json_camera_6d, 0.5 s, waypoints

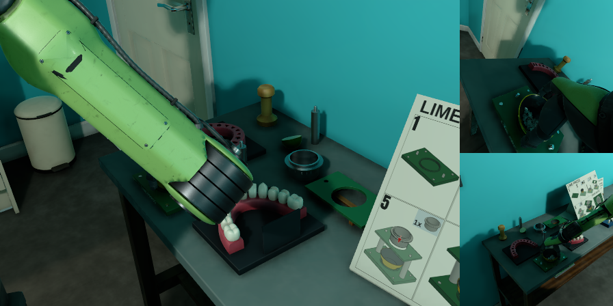R -131 38 1027, 6 85 52, 49 -48 73, 81, tips 16 -2 124, 21 96 126, 4 93 126, -13 89 122. Base. Camera 589, -7 -86 -51
{"arm": {"position": [-0.131, 0.038, 1.027], "rotation": [-0.870, -0.214, 0.445, 0.490, -0.483, 0.726], "gripper": 0.081, "thumb": [0.016, -0.002, 0.124], "index": [0.021, 0.096, 0.126], "middle": [0.004, 0.093, 0.126], "ring": [-0.013, 0.089, 0.122]}, "base": [0.000, 0.000, 0.000]}

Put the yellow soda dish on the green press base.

{"arm": {"position": [-0.131, 0.042, 1.028], "rotation": [-0.879, -0.204, 0.430, 0.473, -0.486, 0.735], "gripper": 0.066, "thumb": [0.016, 0.007, 0.125], "index": [0.020, 0.090, 0.126], "middle": [0.004, 0.088, 0.125], "ring": [-0.012, 0.088, 0.122]}, "base": [0.000, 0.000, 0.000]}
